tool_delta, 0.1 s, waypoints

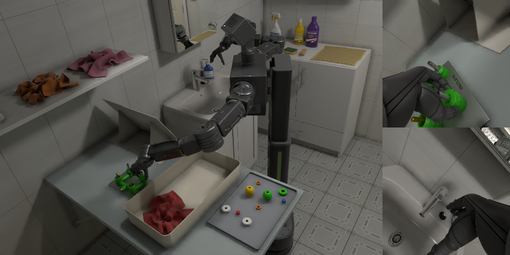R 81 832 2003, 0 100 0, -81 0 59, 81, tips 13 -10 103, 18 89 104, 3 90 105, -11 90 102, -24 88 86. L -343 983 1102, 1 100 -2, 77 -2 -63, 30, tips 14 -18 104, 20 -60 105, 6 -61 105, -8 -35 48, -18 -35 43. Base. Camera 1038, -6 55 83, 99 11 0

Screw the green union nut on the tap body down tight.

R500499499500500500500t500500500 L500498500502500562485t500482495i499510498m500510497r500500500l500500500 B500500500
